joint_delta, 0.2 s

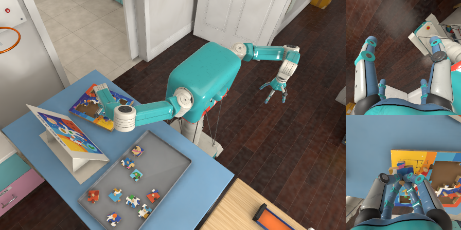R joints 73 120 124 106 -107 -69 7, -293 -488 97, 0 0 -100, -88 47 0, 7, tips 0 -12 123, 8 0 122, 0 9 122, -12 0 123. L joints 81 59 -43 122 -75 110 -7, 368 205 211, 0 0 -100, 0 -100 0, 126, tips 0 73 123, 73 0 123, 0 -73 123, -73 0 123. Torso joints 327. Base. Camera 483 -903 1277, -34 46 -82, 76 65 5

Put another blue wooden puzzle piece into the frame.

R538600481382447519612493t500508496i489501494m500493496r513501494 L500500500500499500500500 B500500500
